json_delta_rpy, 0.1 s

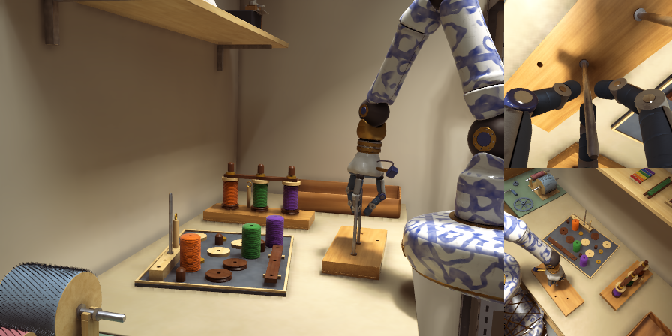R 333 -183 902, 8 2 -100, 96 27 8, 17, tips 0 -17 146, 14 8 146, -14 8 146. Base. Camera 258 1121 1189, 27 -95 -14, -96 -27 2

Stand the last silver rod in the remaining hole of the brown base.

{"arm": {"position": {"x": 0.0, "y": 0.0, "z": 1.7}, "grip": 0.13}}
